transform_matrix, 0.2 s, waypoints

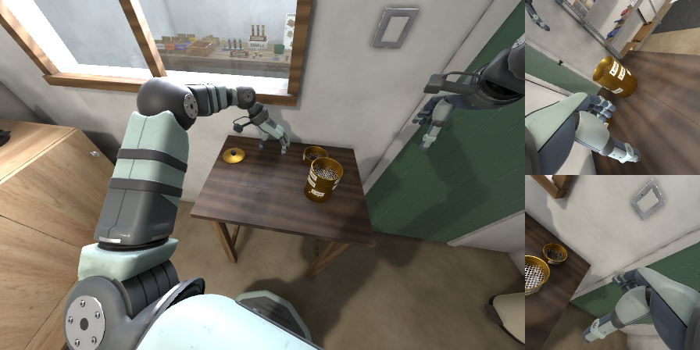R 550 -157 329, 0 0 -100, 100 0 0, 81, tips 13 -10 103, 18 89 104, 3 90 105, -11 90 102. L 578 187 133, 0 -1 -100, -15 99 -1, 67, tips 13 5 104, 18 -76 105, 3 -73 105, -10 -73 102. Camera 125 31 557, 59 26 -76, 40 -92 0
right matrix: 0.000 1.000 -0.002 0.550 1.000 0.000 -0.001 -0.157 -0.001 -0.002 -1.000 0.329; gripper: 0.081; thumb: 0.013 -0.010 0.103; index: 0.018 0.089 0.104; middle: 0.003 0.090 0.105; ring: -0.011 0.090 0.102
left matrix: -0.988 -0.154 0.003 0.578 -0.154 0.988 -0.012 0.187 -0.001 -0.012 -1.000 0.133; gripper: 0.067; thumb: 0.013 0.005 0.104; index: 0.018 -0.076 0.105; middle: 0.003 -0.073 0.105; ring: -0.010 -0.073 0.102

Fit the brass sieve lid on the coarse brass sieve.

right matrix: 0.000 1.000 -0.001 0.550 1.000 0.000 -0.001 -0.156 -0.001 -0.001 -1.000 0.329
left matrix: -0.960 -0.281 -0.001 0.584 -0.281 0.960 -0.004 0.241 0.002 -0.004 -1.000 0.116; gripper: 0.051; thumb: 0.013 -0.004 0.104; index: 0.018 -0.065 0.105; middle: 0.003 -0.068 0.105; ring: -0.010 -0.068 0.102
